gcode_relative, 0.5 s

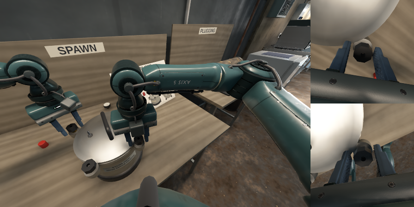R 314 40 181, 0 0 -100, 25 -97 0, 41. L 374 281 182, 0 0 -100, -76 65 0, 41. Base. Camera 116 -4 475, 80 -4 -61, -5 -100 0

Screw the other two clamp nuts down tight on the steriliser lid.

T1 G91 G1 X0.0 Y0.0 Z0.0 A0.0 B0.0 C0.0 S31.3
T2 G91 G1 X0.0 Y0.0 Z0.0 A0.0 B0.0 C0.3 S31.9
